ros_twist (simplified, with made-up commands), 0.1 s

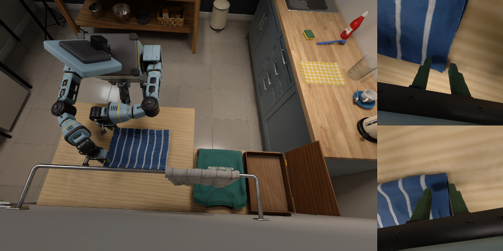R 685 -53 30, 18 12 -98, -7 -99 -14, 33. L 458 -31 26, 1 14 -99, -9 -99 -14, 33. Base. Camera 949 420 1131, -41 5 -91, 3 100 4

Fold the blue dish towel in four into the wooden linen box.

right_twist: {linear: {x: 0.005, y: 0.001, z: -0.012}, angular: {x: 0.00, y: 0.00, z: 0.00}}
right_gripper: {position: 0.033}
left_twist: {linear: {x: -0.002, y: 0.000, z: -0.012}, angular: {x: 0.00, y: 0.00, z: 0.00}}
left_gripper: {position: 0.033}
cmd_vel: {linear: {x: 0.000, y: 0.000}, angular: {z: 0.00}}
